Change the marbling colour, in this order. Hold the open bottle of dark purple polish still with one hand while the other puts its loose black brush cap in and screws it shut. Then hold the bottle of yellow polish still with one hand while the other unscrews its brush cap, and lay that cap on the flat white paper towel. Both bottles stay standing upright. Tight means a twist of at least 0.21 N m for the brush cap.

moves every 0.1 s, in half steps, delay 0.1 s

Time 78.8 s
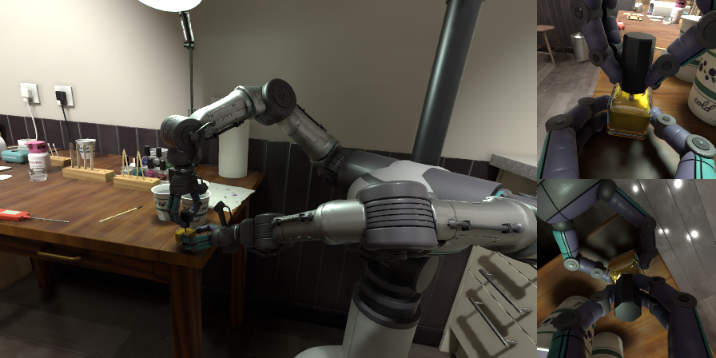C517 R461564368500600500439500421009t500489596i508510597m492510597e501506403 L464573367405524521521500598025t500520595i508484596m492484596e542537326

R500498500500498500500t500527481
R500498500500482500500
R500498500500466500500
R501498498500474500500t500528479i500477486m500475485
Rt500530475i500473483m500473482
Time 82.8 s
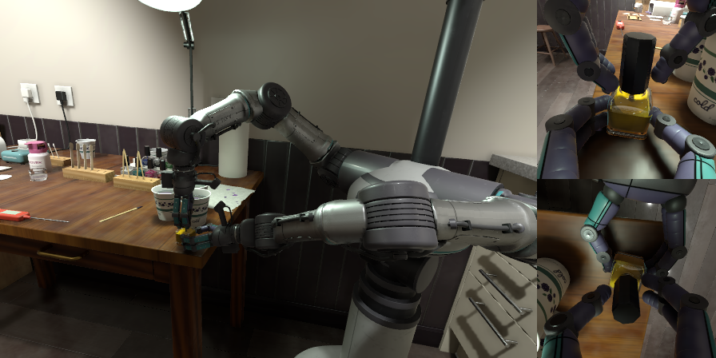C517 R462565368500600500501500400022t500483596i508516597m492517597e499508407 L464573367405524521522500598025t500520595i508484596m492484596e542537326

Rt500506500i500495500m500496500
Rt500501499i500495500m500496500
Rt500500499i500495500m500495500
Ri500495500m500500501
R500500500500496500500i500495500m500501500
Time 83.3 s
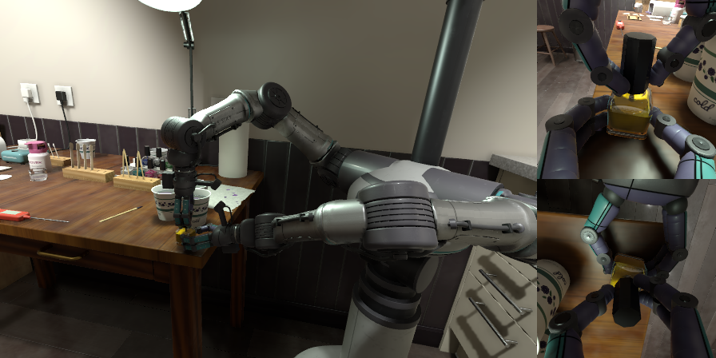C517 R462565368500600500500500400014t500486596i508510597m492513597e499508407 L464573367405524521522500598025t500520595i508484596m492484596e542537326

R500500500500480500500t500509497i500494498m500493498
R502500501500468500500t500523488i500484492m500481491
R502500501500476500500t500525485i500482489m500480490
R500500500500490500500t500526484i500481489m500479489
Rt500526482i500481488m500478488
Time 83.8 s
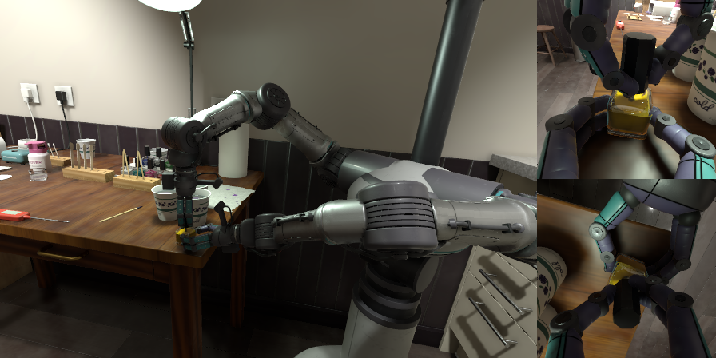C517 R462565368500600500518500402009t500488595i508507596m492511596e498509408 L464573367405524521522500598025t500520595i508484596m492484596e542537326

hold
Rt500521488i500485492m500483492
Rt500507497i500495498m500494498
Rt500499500i500501500m500501500
hold
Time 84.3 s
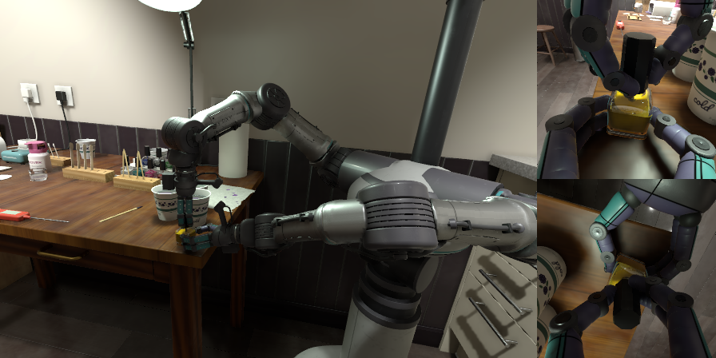C517 R462565368500600500518500402011t500487595i508507596m492512597e498509408 L464573367405524521522500598025t500520595i508484596m492484596e542537326

Rt500499500i500501500m500501500
Rm500501500
R499500502500504500500t500499500i500501500m500502500
R497500501500524500500m500501500
R498500499500542500500
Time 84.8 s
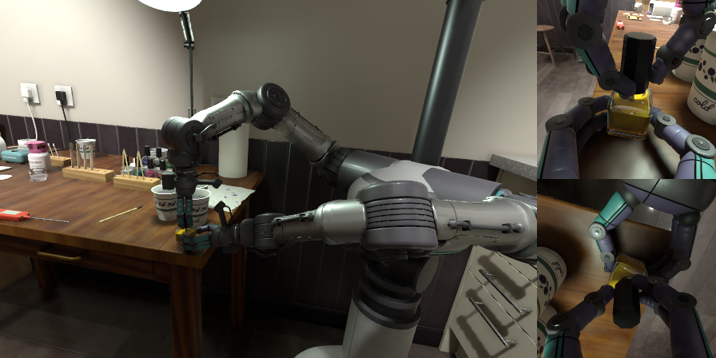C517 R462565368500600500514500401015t500485596i508510597m492514597e499509408 L464573367405524521522500598025t500520595i508484596m492484596e542537326

R498500499500532500500t500501500
hold
hold
R497500501t500499500i500501500m500498500
Rm500495500
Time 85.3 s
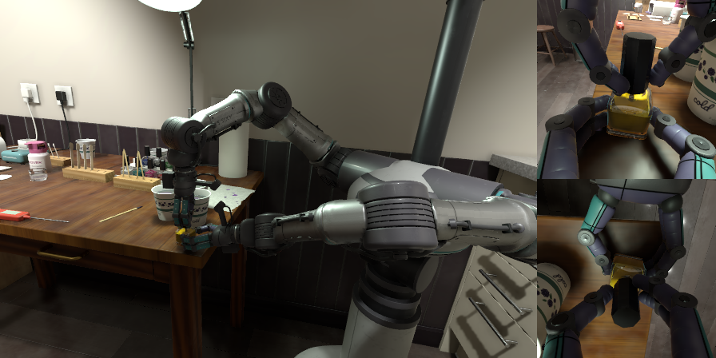C517 R462565368500600500496500400015t500485596i508510596m492514597e499508407 L464573367405524521522500598025t500520595i508484596m492484596e542537326

hold
Rm500495500
Rt500507498i500496499m500494498
Rt500522489i500484492m500483491
Rt500532477i500474484m500474483
